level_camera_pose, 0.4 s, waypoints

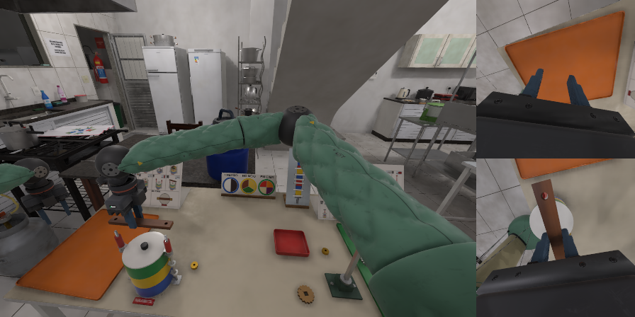R -317 432 413, 0 100 0, 9 0 100, 25. L -703 528 524, 0 100 -1, 59 0 81, 48. Base. Camera 710, 0 46 89, 100 -1 0
R421608353500600500509500600025 L324632381500600499559500581048 B500500500

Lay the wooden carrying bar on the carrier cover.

R420613349500600500510500599000
